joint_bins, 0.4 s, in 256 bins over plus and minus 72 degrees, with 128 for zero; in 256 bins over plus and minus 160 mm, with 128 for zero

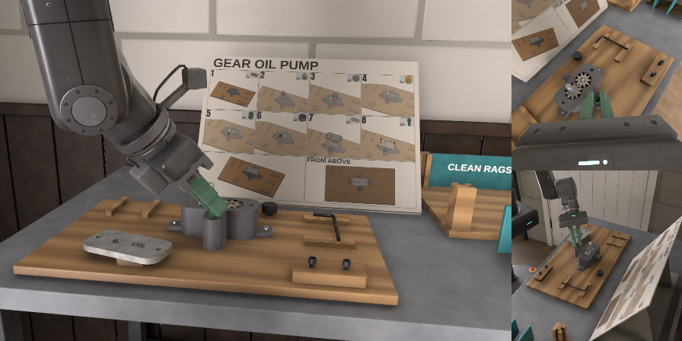R joints -12 41 123 -115 32 -22, 518 19 78, 54 -37 -75, -57 -82 0, 11. Torso joints 471. Camera 33 -207 272, 91 31 -27, 33 -94 3

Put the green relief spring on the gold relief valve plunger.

128 128 128 127 128 129 51 128
